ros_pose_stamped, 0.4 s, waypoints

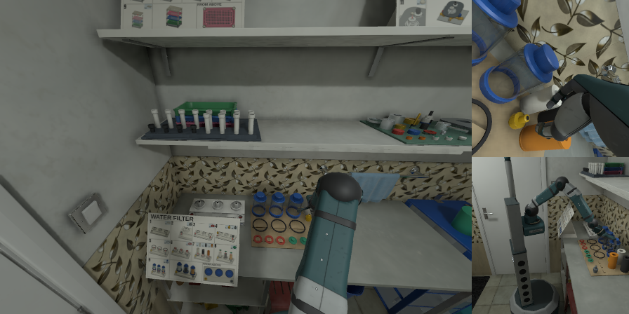R 527 -452 117, -1 -32 -95, 89 -43 14, 20, tips 15 23 124, 16 71 125, 7 44 74. Base. Camera 27 148 847, 83 -23 -50, -27 -96 0
pose: {position: {x: 0.5272, y: -0.4522, z: 0.1169}, orientation: {x: 0.842, y: 0.514, z: -0.087, w: 0.134}}
gripper: {position: 0.0196}
thumb: {thumb_x: 0.0148, thumb_y: 0.0227, thumb_z: 0.1243}
index: {index_x: 0.0155, index_y: 0.0708, index_z: 0.1252}
middle: {middle_x: 0.0067, middle_y: 0.0439, middle_z: 0.0741}
base: {forward: 0.0000, left: 0.0000, turn_left: 0.000}

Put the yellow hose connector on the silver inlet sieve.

pose: {position: {x: 0.5284, y: -0.4560, z: 0.0546}, orientation: {x: 0.843, y: 0.513, z: -0.087, w: 0.137}}
gripper: {position: 0.0195}
thumb: {thumb_x: 0.0150, thumb_y: 0.0226, thumb_z: 0.1242}
index: {index_x: 0.0155, index_y: 0.0709, index_z: 0.1252}
middle: {middle_x: 0.0066, middle_y: 0.0439, middle_z: 0.0742}
base: {forward: 0.0002, left: 0.0000, turn_left: 0.000}
